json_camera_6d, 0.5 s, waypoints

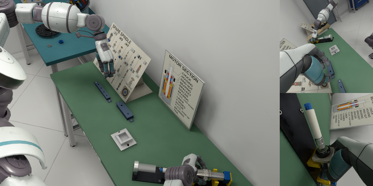R 279 362 1214, 66 54 52, 3 -71 71, 39, tips 25 21 153, 34 77 154, 9 83 154. L -181 -109 1406, -6 71 70, -57 -60 56, 29, tips 21 -34 154, 34 -82 154, 9 -83 154. Base. Camera 1143, 7 -71 -70
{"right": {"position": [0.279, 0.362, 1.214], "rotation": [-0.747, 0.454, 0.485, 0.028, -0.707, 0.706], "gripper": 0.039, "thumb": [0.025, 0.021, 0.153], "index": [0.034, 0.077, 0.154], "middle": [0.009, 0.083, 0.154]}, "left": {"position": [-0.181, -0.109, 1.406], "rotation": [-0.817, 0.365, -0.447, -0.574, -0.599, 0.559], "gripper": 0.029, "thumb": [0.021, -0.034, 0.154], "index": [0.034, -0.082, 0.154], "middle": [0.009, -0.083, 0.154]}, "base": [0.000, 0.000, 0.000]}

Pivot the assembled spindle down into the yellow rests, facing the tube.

{"right": {"position": [0.276, 0.367, 1.220], "rotation": [-0.753, 0.452, 0.478, 0.025, -0.706, 0.708], "gripper": 0.049, "thumb": [0.024, 0.015, 0.153], "index": [0.034, 0.087, 0.154], "middle": [0.009, 0.090, 0.154]}, "left": {"position": [-0.181, -0.109, 1.406], "rotation": [-0.817, 0.364, -0.448, -0.574, -0.599, 0.559], "gripper": 0.029, "thumb": [0.021, -0.033, 0.153], "index": [0.034, -0.083, 0.155], "middle": [0.009, -0.083, 0.154]}, "base": [0.000, 0.000, 0.000]}
